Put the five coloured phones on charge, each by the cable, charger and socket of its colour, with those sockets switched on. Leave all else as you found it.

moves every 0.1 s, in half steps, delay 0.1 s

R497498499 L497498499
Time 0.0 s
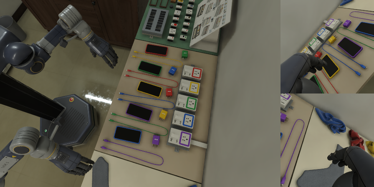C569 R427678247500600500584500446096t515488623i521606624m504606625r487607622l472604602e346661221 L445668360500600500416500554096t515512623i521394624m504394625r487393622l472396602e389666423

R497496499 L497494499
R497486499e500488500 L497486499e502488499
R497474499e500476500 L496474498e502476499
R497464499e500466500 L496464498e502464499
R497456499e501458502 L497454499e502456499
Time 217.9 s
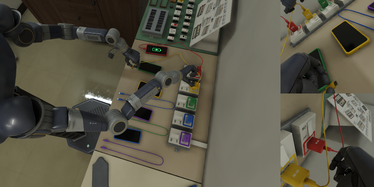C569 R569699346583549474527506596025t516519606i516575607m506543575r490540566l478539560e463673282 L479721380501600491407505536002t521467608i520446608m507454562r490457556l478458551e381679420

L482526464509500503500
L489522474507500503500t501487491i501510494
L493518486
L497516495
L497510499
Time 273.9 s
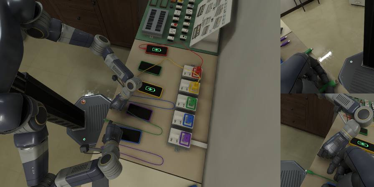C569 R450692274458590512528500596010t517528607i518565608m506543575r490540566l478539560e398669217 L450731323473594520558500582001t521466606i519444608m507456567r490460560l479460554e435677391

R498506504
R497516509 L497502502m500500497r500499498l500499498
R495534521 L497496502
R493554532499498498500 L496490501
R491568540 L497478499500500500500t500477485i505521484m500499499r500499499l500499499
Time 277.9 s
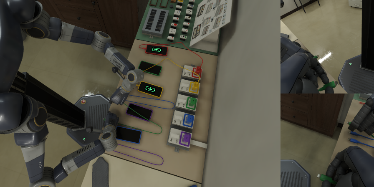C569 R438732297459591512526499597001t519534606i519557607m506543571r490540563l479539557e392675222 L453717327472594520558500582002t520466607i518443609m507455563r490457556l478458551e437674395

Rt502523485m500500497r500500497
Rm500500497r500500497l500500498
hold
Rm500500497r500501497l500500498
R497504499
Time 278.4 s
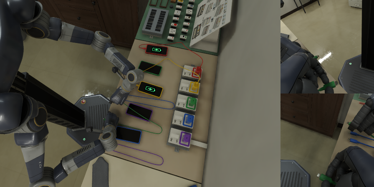C569 R438732297459591512526499596001t519535606i519557607m506543567r491540559l479539554e392675222 L453717327472594520558500582002t520466607i518443609m507455563r490457556l478458551e437674395

R497502499m500500497l500501498e510492493
R497498499e515486487
R497492499m500501498r499501499e514484485
R498484501e511486488
R497476499t501520487i504481487m500501499r499501499l500501499e506488491 Le504492502
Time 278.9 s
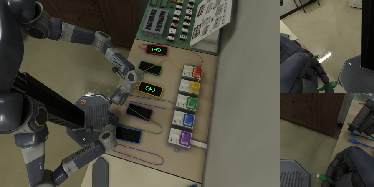C569 R438730296459591511526500597001t519535606i519557608m506544563r490542557l479540552e395672219 L453717327472594520558500582002t520466607i518443609m507455563r490457556l478458551e437674395

R497468502t500516490i503485490m500501498r500501498
R497462502t499512493i502489493l500501499
R498464501t500511493m500501499r500501499l500501499
R498472501t500511494m500500501l500501500
R498484501
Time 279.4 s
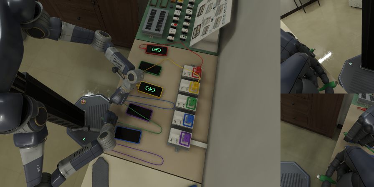C569 R438721296459591511526500597002t518535606i518557608m506546561r490543555l478542550e395669217 L453717327472594520558500582002t520466607i518443609m507455563r490457556l478458551e437673395

R498494501
hold
hold
hold
L494506502501496502500
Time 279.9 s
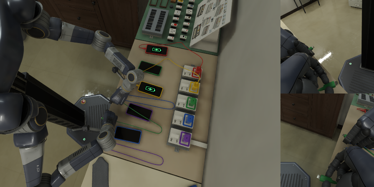C569 R438720296459591511526500597001t518534606i518557608m506545562r490543555l478542550e395669217 L453717327472594520558500582002t520466607i518443609m507455563r490457556l478458551e437673395

L485514503501492502500
L475526505502484503500
L467534508502478506500
L464538508502476506500
L467538506502478503500
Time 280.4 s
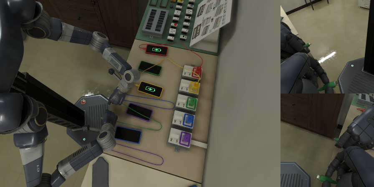C569 R438720296459591511526500597001t518534606i518557608m506545562r490543555l478542550e395669217 L446725328465592517544500590002t520466607i518443609m507455563r490457556l478458551e429681400

L476534504501484502500
L487526502501492502500
L494516502
L498508501t501491495i502509494
L498504501t500497498i500503498
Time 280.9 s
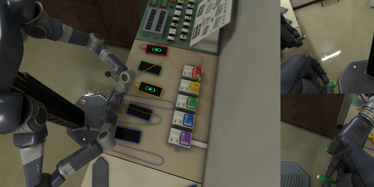C569 R438721296459591511526500597001t518534606i518557608m506545562r490543555l478542550e395669217 L442731328463592515537500593002t520466607i518443609m507455563r490457556l478458551e424684401

Lt500501500i500499500
Lt500502500i500498500
Lt500504501i500496500
Lt500505500i500496500
Lt499503500i499495500m500501503r500501502l500501501
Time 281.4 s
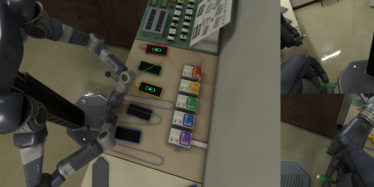C569 R438721296459591511526500597001t518534606i518557608m506545562r490543555l478542550e395669217 L442731328463592515537500593006t520469607i518440609m507455563r490457556l478458551e424685401

Lt498500499i499497499m500501506r500502505l501502504
Lt498498500r500501504l501501503
Lm500500506r500503504l501502505
Lt499499500m500500505r500502504l500500503
L499500503500502500500m500501505l500500503
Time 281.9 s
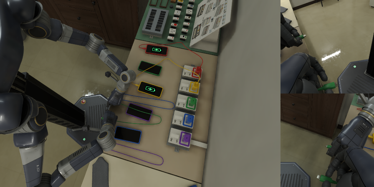C569 R438721296459591511526500597001t518534606i518557608m506545562r490543555l478542550e395669217 L442731328463592515537500593008t518469607i518437608m507456570r490460561l478460556e424685401

L499504503500504500500l500500502
L499504503499506498500i500501500r500500502
L499504503499506498500
L499502503l501500501
Lr500499501
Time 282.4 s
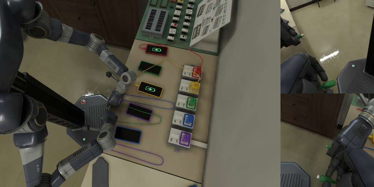C569 R438721296459591511526500597001t518534606i518557608m506545562r490543555l478542550e395669217 L443732329464592516541500591007t518469606i518437608m507457574r490461565l478460558e425684400

Lt500497500i501504500l501501501
Lt500496500i501505500
Li501505500
Lt499497500i500505500
Lt499498499i500504498
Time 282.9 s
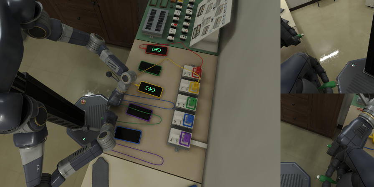C569 R438721296459591511526500597001t518534606i518557608m506545562r490543555l478542550e395669217 L443732329464592516541500591002t518466607i519442608m507457574r490460566l479461560e425684400

Lt500488493i502513492m500500498r500500498l500499498
Lt502479487i505520486m500500497r500500497l501500497
Lt502483490i503516489m500500497
Lt501488494i500513493m500500497r500500497l501500497
Lt501489494i502511493m500500497r500500497
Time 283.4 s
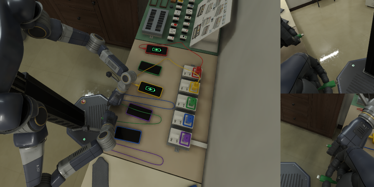C569 R438721296459591511526500597001t518534606i518557608m506545562r490543555l478542550e395669217 L443732329464592516541500591000t518465606i519443608m507457571r490460563l479461557e425684400

Lm500500497l500500498
Lm500500497r500500497l500500498
hold
Rt502511495 L498496501m500500497r500499497l500499498
L498492501
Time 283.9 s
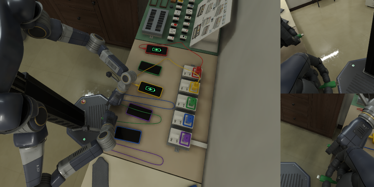C569 R438721296459591511526500597001t518534606i518557608m506545562r490543555l478542550e395669217 L443732329464592516541500591000t518465606i521443608m507457566r490460559l479461554e425684400

L498482501
L498470501m500499498r500499498l500499499
L498462501e513488508
L498460501
L497466502m500499499r499498499l500499499
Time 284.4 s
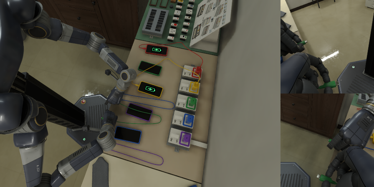C569 R438721296459591511526500597001t518534606i518557608m506545562r490543555l478542550e395669217 L443725329464592516541500591001t518465606i521443608m507456563r490459556l478459552e426683401

L497478502
L498490501
hold
hold
hold
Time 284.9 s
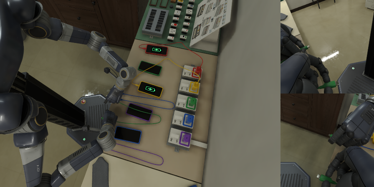C569 R438721296459591511526500597001t518534606i518557608m506545562r490543555l478542550e395669217 L443721329464592516541500591001t518465606i521443608m507455562r490457556l478458551e427682402

R496504501
R491510501501502502500
R486520500
R480530499499504503500e491490494
R479532498499504503500e501480487
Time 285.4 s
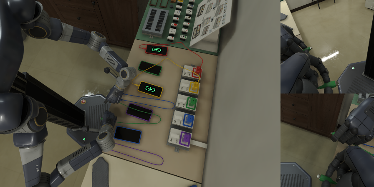C569 R436724296458590512527499596001t518534606i518557608m506545562r490543555l478542550e393670217 L443721329464592516541500591001t518465606i521443608m507455562r490457556l478458551e427682402

R483530497499504503500e507480485
R490524500e510486490 L498498501
R494518502e511490495
R497510502e506496498
R497506499t501508496i502492495e502500499
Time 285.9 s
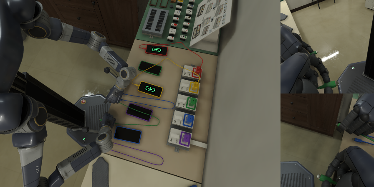C569 R433731296457589513530500596001t518534606i518557608m506545562r490543555l478542550e395665214 L443721329464592516541500591001t518465606i521443608m507455562r490457556l478458551e427681402

Rt500503499i500497499
Rt500499500i500501500
Rt500498500i499502500
Rt500496501i500504500
Rt500496501
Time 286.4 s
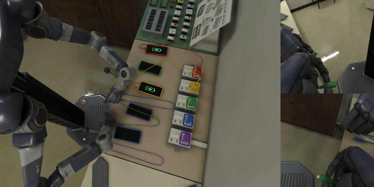C569 R433732296457589513530500595004t518533606i518559608m506545562r490543555l478542550e395665214 L443721329464592516541500591001t518465606i521443608m507455562r490457556l478458551e427681402

Rt500497500i499504500m500500501r500500501l500499501
Rt500500499m500499505r500498504l500498503
Rm500498507r500497505l501497504
Rm500498507r500498506l501499504
Rt499501500i500500499m500500506
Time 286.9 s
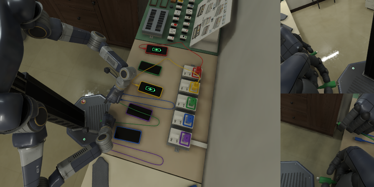C569 R433732296457589513530500595008t518530606i518563609m506544568r490540559l478540554e395665214 L443721329464592516541500591001t518465606i521443608m507455562r490457556l478458551e427681402

R498500501501500497500m500500505l500500502
R499502503498498494500m500500502r500500502l500500502
R499504503496496491500m500500502r500500502
R498502501499496491500r500500502l501500502
Rr500500502
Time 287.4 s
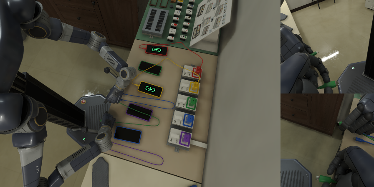C569 R433732296461591511528500596007t517531606i518563608m506543573r490540564l478540557e395665214 L443721329464592516541500591001t518465606i521443608m507455562r490457556l478458551e427681402

R497500502499500498500r500500502l500500502
Rl500500501
Rt500505500i500495500l500499501
hold
hold
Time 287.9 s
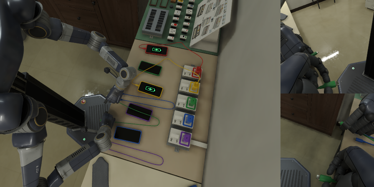C569 R433733296462592511528500596002t517534606i518560608m506543574r490540566l478539559e394665214 L443721329464592516541500591001t518465606i521443608m507455562r490457556l478458551e427681402

Rt500501500i500497500
Rt501506496i502492495m500500499r500500499l501500499
Rt502515490i503484489m500500497r500500497l501501498
Rt503522485i505479484l501501497
Rt502519488i503481488m500500497r500500497
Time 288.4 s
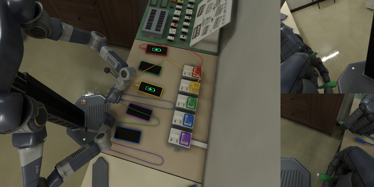C569 R433733296462592511528500596000t518536605i520557606m506543572r490540564l479539558e394665214 L443721329464592516541500591001t518465606i521443608m507455562r490457556l478458551e427681402

Rt502516491i502484492m500500497r500500497l501500498
Rt502511494i502489495m500500497r500500497l500500498
Rt501509495i501491496m500500497r500500497l500500498
Rm500500497r500500497l500500498
R498498501m500500497l500501498
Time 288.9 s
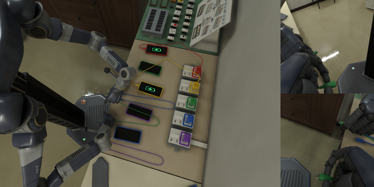C569 R433733296462592511528500596000t518536606i521557607m506543568r490540560l479540554e394665214 L443721329464592516541500591001t518465606i521443608m507455562r490457556l478458551e427681402

R498494501m500500497r500501497l500501498
R498486501
R497476499
R498466501t502510495m500501498r500501499l500501499
R498460501
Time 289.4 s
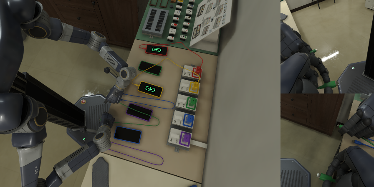C569 R433729296462592511528500596000t517536606i518557607m507543564r490541557l478541552e394664213 L443721329464592516541500591001t518465606i521443608m507455562r490457556l478458551e427681402

R497462502
R498472501m500501500r499501499
R498484501
hold
hold
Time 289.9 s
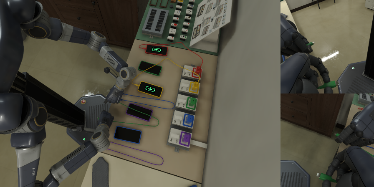C569 R433721296462592511528500596000t518536606i518557607m507545563r490542556l478542551e394661212 L443721329464592516541500591001t518465606i521443608m507455562r490457556l478458551e427681402

Lt502489494
hold
hold
R502488499501492494500 L498490504499498498500
R507476493505484489500 L500480507497492499500
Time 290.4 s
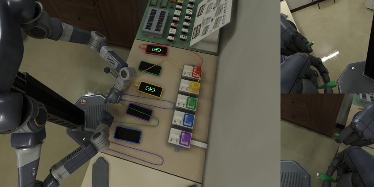C569 R434721295464593510525499597000t518536606i518557607m507545563r490542556l478542551e394660211 L443720329464592516540500592001t519465606i521443608m507455562r490457556l478458551e427682402

R511458485503482483500 L504464512494484502500
R518440477500484476500 L505446518491478501500
R524424471497484468500 L507432524491472501500
R526416467493482466500t501512493i502488493r500501500e491452480 L508424526490468502500
R528414463493482466500t502515491i503486491e493450483 L508420526488466501500
